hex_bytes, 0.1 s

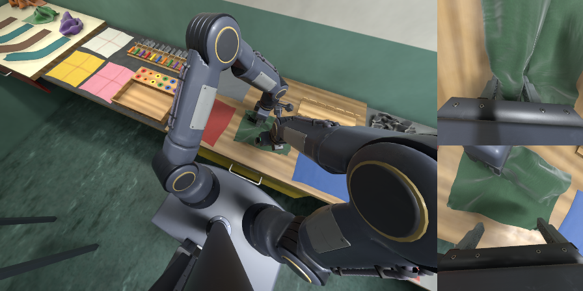R 216 573 268, 10 96 26, 99 -13 7, 105. L 204 630 412, 0 100 0, -44 0 -90, 43. Base. Head 30 66. Camera 1463, 0 91 40, 100 0 0

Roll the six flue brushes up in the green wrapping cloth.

7F58427EA81D7CC7350C08008008008037FB80DA38800800800800800
